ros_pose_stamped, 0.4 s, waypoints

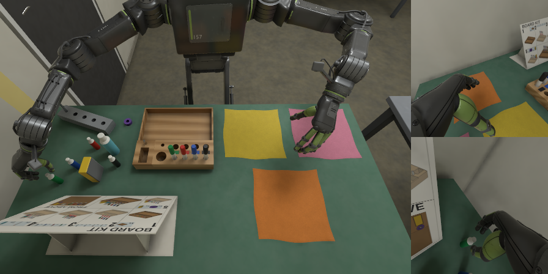R 578 -606 103, 0 -2 -100, 37 -93 2, 35, tips 15 22 125, 24 72 125, 6 72 125, -10 40 66, -21 39 59. L 522 256 203, -5 -46 -89, -99 11 0, 96, tips 15 12 123, 21 -106 124, 4 -106 125, -13 -107 122, -28 -104 102. Base. Camera 858 -33 760, -51 0 -86, 4 100 -2
right_pose: {position: {x: 0.5783, y: -0.6060, z: 0.1027}, orientation: {x: 0.982, y: 0.187, z: -0.001, w: 0.011}}
right_gripper: {position: 0.0348}
right_thumb: {thumb_x: 0.0149, thumb_y: 0.0219, thumb_z: 0.1248}
right_index: {index_x: 0.0241, index_y: 0.0717, index_z: 0.1253}
right_middle: {middle_x: 0.0059, middle_y: 0.0716, middle_z: 0.1254}
right_ring: {ring_x: -0.0098, ring_y: 0.0398, ring_z: 0.0661}
right_little: {little_x: -0.0214, little_y: 0.0387, little_z: 0.0594}
left_pose: {position: {x: 0.5222, y: 0.2562, z: 0.2034}, orientation: {x: 0.646, y: -0.725, z: 0.159, w: 0.176}}
left_gripper: {position: 0.0960}
left_thumb: {thumb_x: 0.0151, thumb_y: 0.0120, thumb_z: 0.1231}
left_index: {index_x: 0.0211, index_y: -0.1056, index_z: 0.1242}
left_middle: {middle_x: 0.0040, middle_y: -0.1062, middle_z: 0.1253}
left_ring: {ring_x: -0.0125, ring_y: -0.1069, ring_z: 0.1215}
left_little: {little_x: -0.0281, little_y: -0.1044, little_z: 0.1022}
base: {forward: 0.0000, left: 0.0000, turn_left: 0.000}

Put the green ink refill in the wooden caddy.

right_pose: {position: {x: 0.5783, y: -0.6060, z: 0.0967}, orientation: {x: 0.982, y: 0.187, z: -0.001, w: 0.011}}
right_gripper: {position: 0.0248}
right_thumb: {thumb_x: 0.0149, thumb_y: 0.0269, thumb_z: 0.1248}
right_index: {index_x: 0.0241, index_y: 0.0667, index_z: 0.1253}
right_middle: {middle_x: 0.0058, middle_y: 0.0666, middle_z: 0.1254}
right_ring: {ring_x: -0.0099, ring_y: 0.0398, ring_z: 0.0661}
right_little: {little_x: -0.0212, little_y: 0.0386, little_z: 0.0593}
left_pose: {position: {x: 0.5221, y: 0.2564, z: 0.2033}, orientation: {x: 0.646, y: -0.726, z: 0.159, w: 0.176}}
base: {forward: 0.0000, left: 0.0002, turn_left: 0.000}
